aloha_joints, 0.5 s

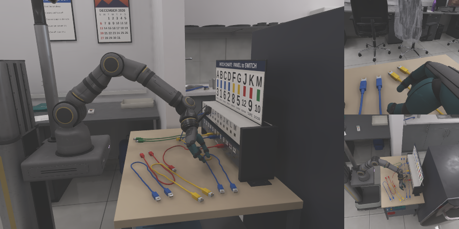R joints 7 40 -4 89 123 -56 -10, 547 -235 72, 52 -36 -78, -64 -76 -7, 13, tips 12 22 104, 13 58 106, 6 36 61. Torso joints 482. Base. Camera 352 -933 394, 12 97 -23, 99 -13 -3
[0.120, 0.691, -0.076, 1.546, 2.148, -0.981, -0.173, 0.16, 0.012, 0.022, 0.104, 0.013, 0.058, 0.106, 0.006, 0.036, 0.061, 0.482, 0.000, 0.000, 0.000]

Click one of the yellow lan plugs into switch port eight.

[0.169, 0.907, -0.175, 1.353, 2.246, -1.116, -0.077, 0.16, 0.012, 0.021, 0.104, 0.012, 0.058, 0.106, 0.006, 0.036, 0.063, 0.482, 0.000, 0.000, 0.000]
